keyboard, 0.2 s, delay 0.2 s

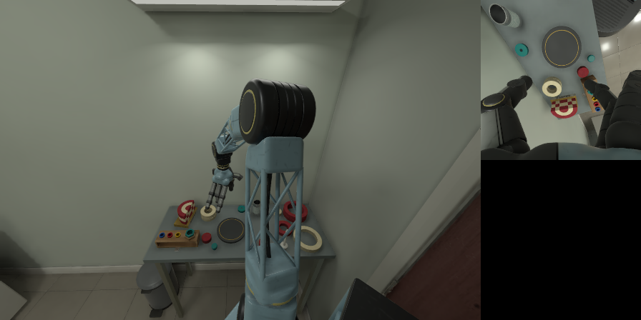R -83 588 681, 1 100 0, -42 0 -91, 100, tips 0 -67 176, 30 122 160, 0 56 178, -30 122 160. Camera 1722, 0 48 88, 100 0 0

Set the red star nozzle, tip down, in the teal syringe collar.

> a50 f11 s13 q5 x29 thumb 0 5 0 middle 0 -7 -10
